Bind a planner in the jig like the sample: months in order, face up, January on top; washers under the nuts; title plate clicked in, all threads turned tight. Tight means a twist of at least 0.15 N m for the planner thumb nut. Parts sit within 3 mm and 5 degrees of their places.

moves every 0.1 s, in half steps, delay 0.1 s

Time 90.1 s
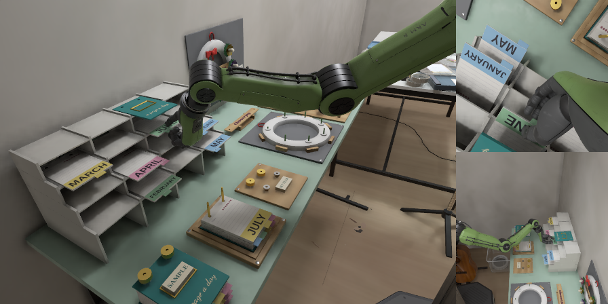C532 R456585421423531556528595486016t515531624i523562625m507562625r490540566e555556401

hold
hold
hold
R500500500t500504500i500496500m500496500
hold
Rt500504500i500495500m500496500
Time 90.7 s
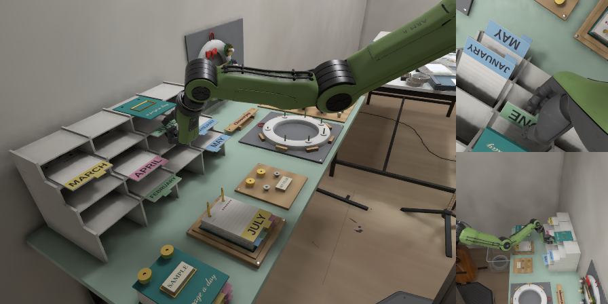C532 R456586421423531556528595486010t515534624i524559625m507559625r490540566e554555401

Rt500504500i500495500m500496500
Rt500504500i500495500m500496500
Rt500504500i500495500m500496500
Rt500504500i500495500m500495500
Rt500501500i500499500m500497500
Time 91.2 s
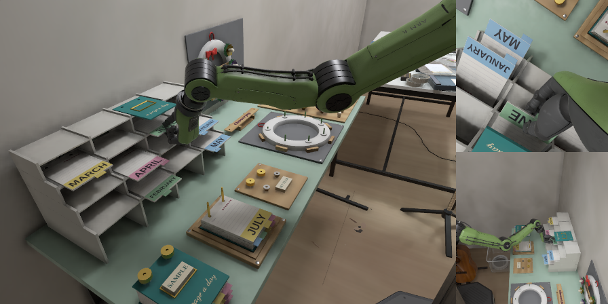C532 R456586421423531556528595486002t515537625i524554626m507554626r490540566e554555401

Rt503523490i497488495m499490495r500501499
Rt507544473i494478488m498481487r500500497
Rt511554455i492470481m497474480
Rt510552457m497474480r500500497
R508488494501500497500t510552457i491469480m498472479r500500497
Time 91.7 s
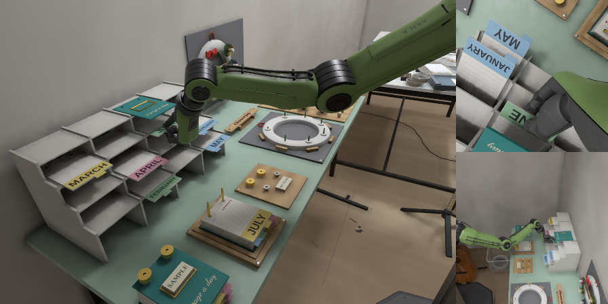C532 R456585421423531556528595486000t515541623i524553626m506553625r490540563e554555401

R522468486504500495500t510551458
R543462471504500495500r500501497
R570472458504500499500
R591478449r500501497
R602476444
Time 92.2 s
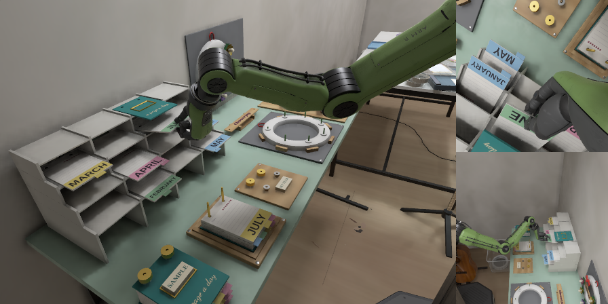C532 R473577410423531556530595489000t515541623i524553625m506553625r490541558e562563404

R606488446495504503500
R609514454492510506500t510551459r500501498
R611534464487514506500
R614542472486516507500
R604538479484516506500
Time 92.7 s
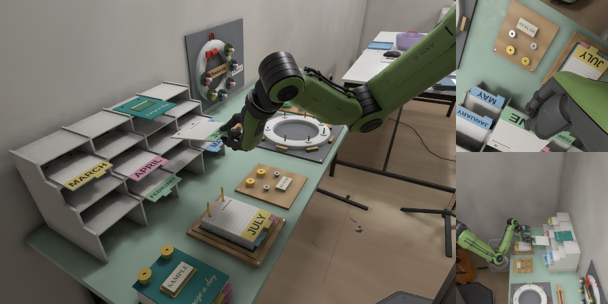C532 R504583400428532561523595477000t515541623i524553625m506553625r490542556e580575409

R584528485488514503500
R555518489491510501500
R524508496
hold
hold
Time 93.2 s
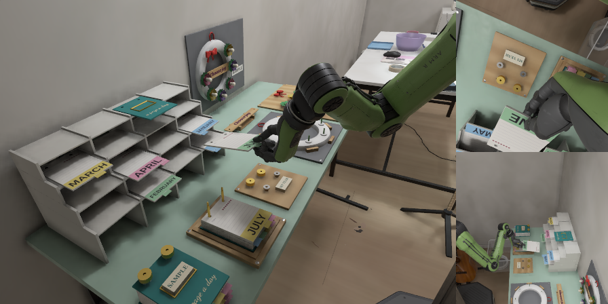C532 R513586398431535563520594471000t515541623i524553625m506553625r490542556e588578411

R499500498
B500500501
B500500510
B500500527
B500500545
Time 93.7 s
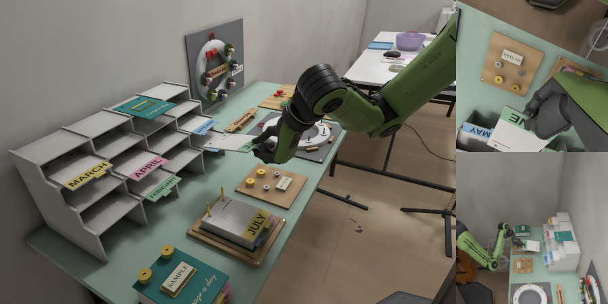C532 R511587391428535559522593472000t515541623i524553625m506553625r490542556e586578409

B500500557
B500500561
R501498497 B500500556
B500500544
R501500502 B500500527
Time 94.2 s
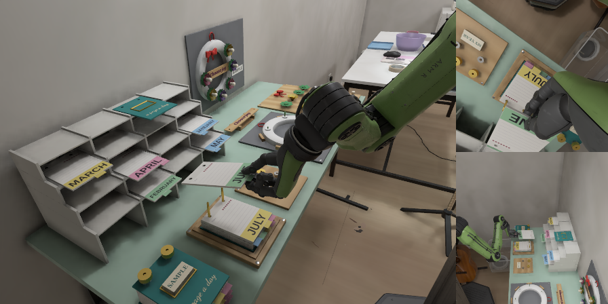C532 R506586362418535545527593477000t515541623i524553625m506553625r490542556e575578393

B500500510
R501500504t510550460i491468480m497471478r500501500
hold
hold
hold
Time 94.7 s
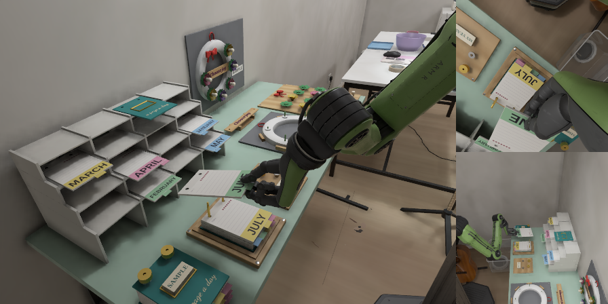C532 R506586361417535543527593477000t515541623i524553626m506553625r490543556e575578392

R512516507499506498500
R523532516499512496500
R525534519498514494500
R522528514499512496500
R512518507
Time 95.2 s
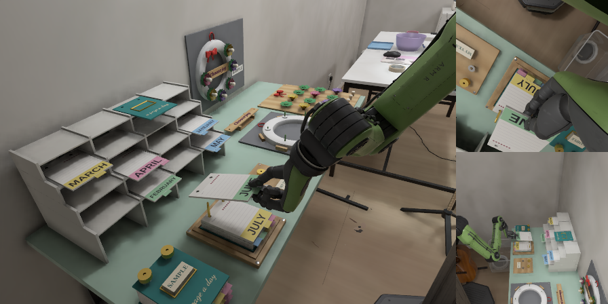C532 R511593364423538550528592474000t515541623i524553626m506553625r490543556e578579395

hold
hold
hold
R504512499496512498500
R509524499492522496500
R506526498496516493500
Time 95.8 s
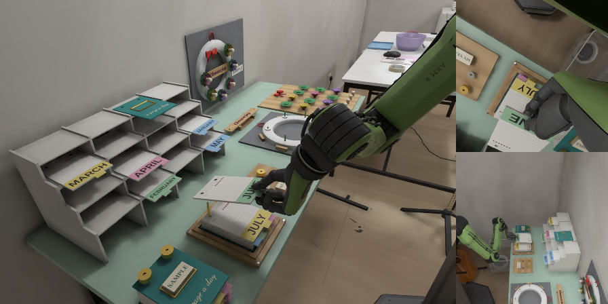C532 R512597365428541556528591469000t515541623i524553626m506553625r490543556e579580393

R502522499502504492500
R500520500503500491500
R498522501503498491500
R497532499503498491500
R499542498503498491500
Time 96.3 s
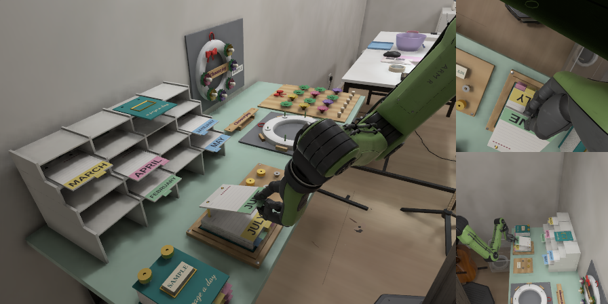C532 R512604365433545558535589471000t515541623i524553626m506553625r490543556e580581390

R502544496500498493500
R507538496
R507522496498500497500
Rt509550462i491468479m497471477
hold
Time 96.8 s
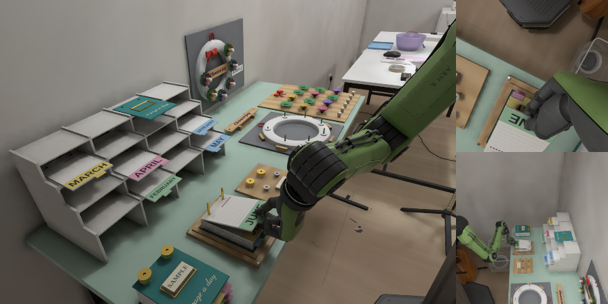C532 R512612364434548558539587471000t515542623i524553626m506553625r490543556e582582389

R502498499500500500500
Rt506540474i493474485m498476483
Rt502515494i498491496m499491495
Rt500499500i500501500m500501500
Rt500498500i500502500m500502500
Rt500497500i499503500m500503500
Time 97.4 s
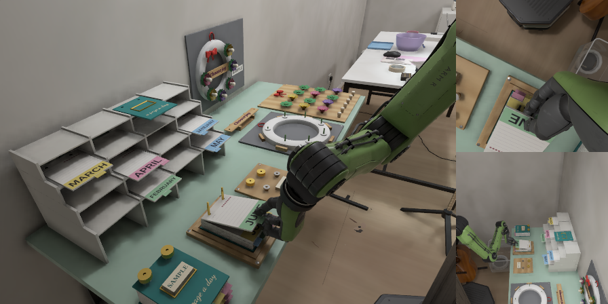C532 R513612364434548558539587471001t515539623i524555626m506556626r490543556e582582389

R502500499t500497500i499503500m500503500
Rt500492500i500508499m500507499r500498504
Rt500494501i500506500m500505500r500499505
Ri500504500r500500506
Rr500499506
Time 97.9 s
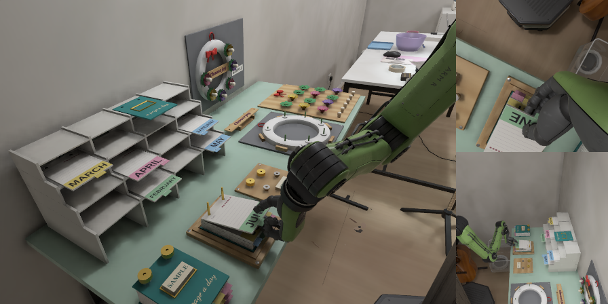C532 R513612364434548558539587471016t515532624i524563626m506562626r490542560e582582389

R502500499
R513504491498500497500r500498504
R525508483497500495500
R533508481494498494500
R534500479495498496500
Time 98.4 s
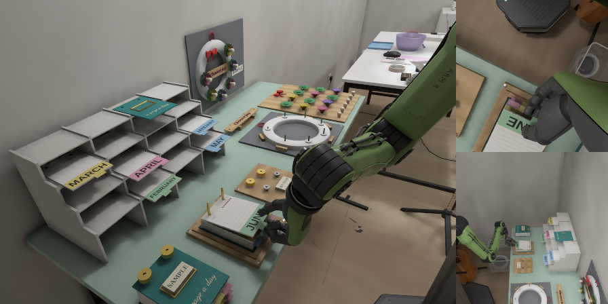C532 R518614361435552555542585468016t515532624i524563626m506563626r490540566e585584388

R527472487495494503500
R514446496495490511500
R498442504500488514500
R486452512502490513500
R487472509501494509500
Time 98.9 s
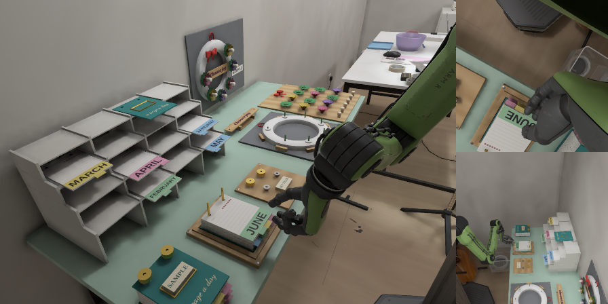C532 R519602360427547549537588470016t515532624i524563626m506562626r490540566e585583392

hold
hold
hold
B500500497
R501500502500500500500 B500500485
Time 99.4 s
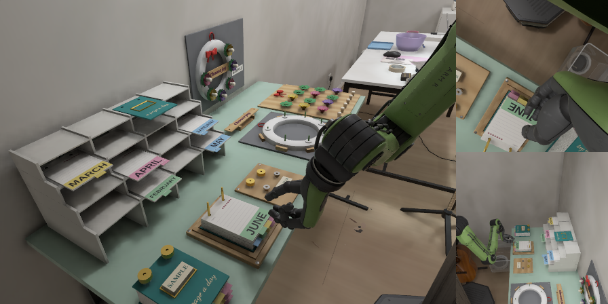C532 R519601361426546548536589471016t515532624i524563626m506562626r490540566e585583393

B500500469
B500500454
R499500503 B500500443
B500500435
R501500502 B500500431
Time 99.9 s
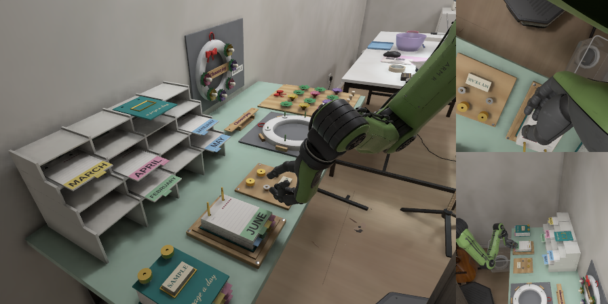C532 R523601385435546561530589465016t515532624i524563626m506562626r490540566e594583404

R503498501500500500500 B500500432
B500500437
R500500500 B500500446
B500500457
R499500498 B500500471
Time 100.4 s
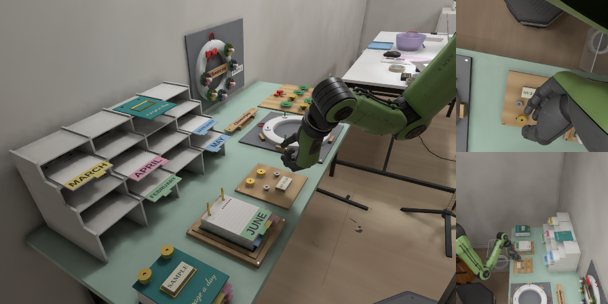C532 R535601414451546574521589459016t515532624i524563626m506562626r490540566e608583417

B500500486
R498498497
hold
hold
hold
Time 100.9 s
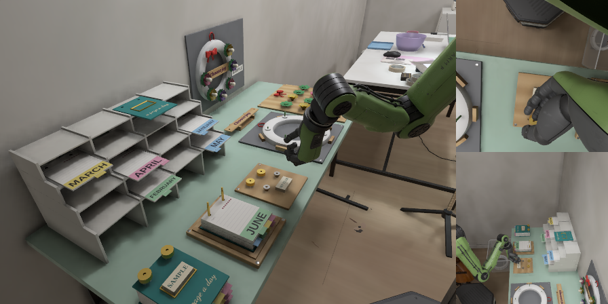C532 R536601416452546575520589458016t515532624i524563626m506562626r490540566e609583417

hold
R465500509506484501500
R426498518513468501500
R402494527517458501500
R396496528520454501500
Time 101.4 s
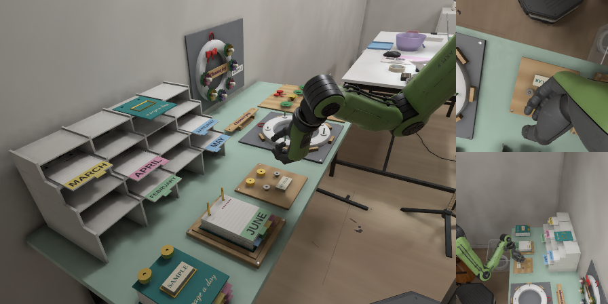C532 R522600420438540567527592470016t515532624i524563626m506562626r490540566e604581418

R403512531518460502500
R416528532514470503500
R428538536508482502500
R436540538506494501500
R443526538
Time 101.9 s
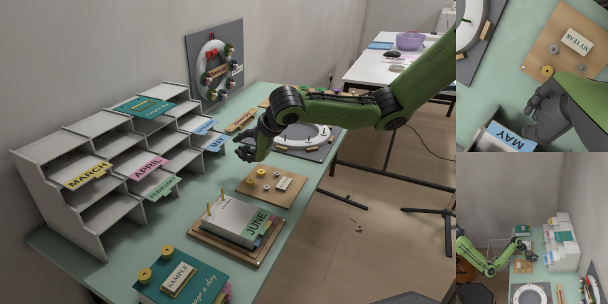C532 R499607429423533555531594488016t515532624i524563626m506562626r490540566e594577419

R448508534503502501500
R457500529
R467500519501500502500
R482500509
R495500503
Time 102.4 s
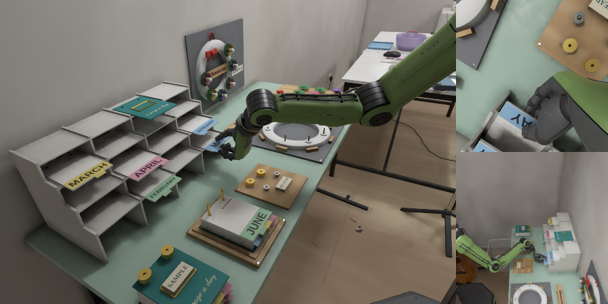C532 R488608436424531557530595489016t515532624i524563626m506562626r490540566e586574418

hold
hold
Rt500504500i500494499m500495499
Rt500505500m500494499
Ri500494500
Rt500504500i500496500m500495500
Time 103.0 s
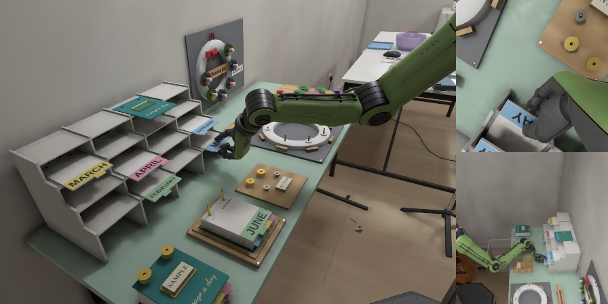C532 R488608436424531557530595489006t515536624i524557626m506557625r490540566e586574418

Rt500504500i500496500m500496500
Rt500504500i500494500m500496500
Rt500501500i500499500m501500500
Rt503524490i497488495m500490495r500500499
Rt507544472i494478487m498480486r500500497
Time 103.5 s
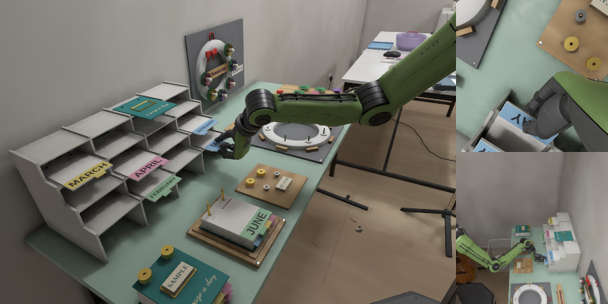C532 R488608436424531557530595489001t515538625i524554626m507554625r490540566e586574418

Rt511554456i493470481m497473480
R502496499t510551457r500500497
R505480497t510551458i492469481m497472480r500500497
R510462493503500501500t510550459
R518460491r500500497
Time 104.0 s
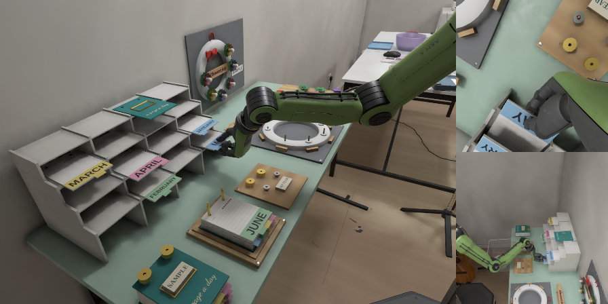C532 R489604435423530557530595490000t515542623i524554625m506553625r490540561e586574418

R526468485501502502500
R534480482499502503500r500501497
R542492477498500501500
R554498469497500502500
R565496461496500501500r500501498
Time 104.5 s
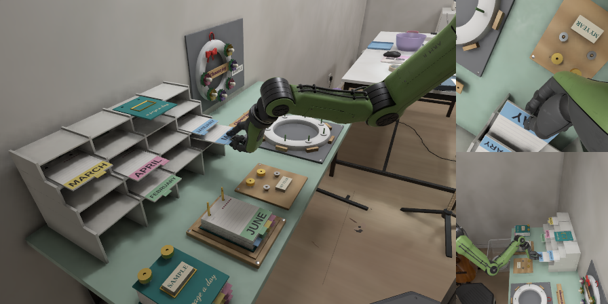C532 R502599428423530557528595488000t515542623i524554625m506553625r490541558e594576421

R582482457493504500500
R592472458490514499500
R590478476486534500500r500502499
R580488497482552502500
R562492507486552504500
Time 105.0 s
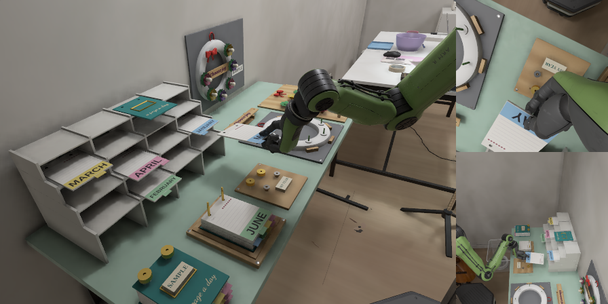C532 R525594422441537572521593470000t515542623i524554625m506553625r490543555e604580422

R545494506491542504500
R524498503496524501500
R508500502
R500500500500502500500
hold
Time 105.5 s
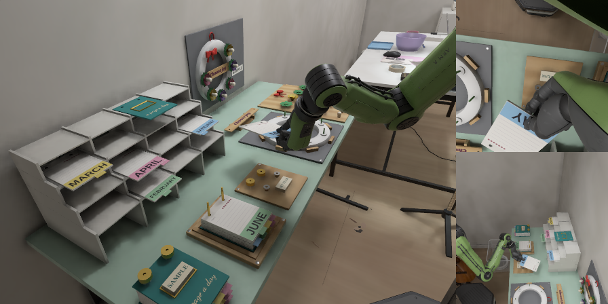C532 R530594423452539579515592464000t515542623i524554625m506553625r490544555e605580422

hold
B500500508
B500500523
R499498498 B500500539
B500500552
B500500561
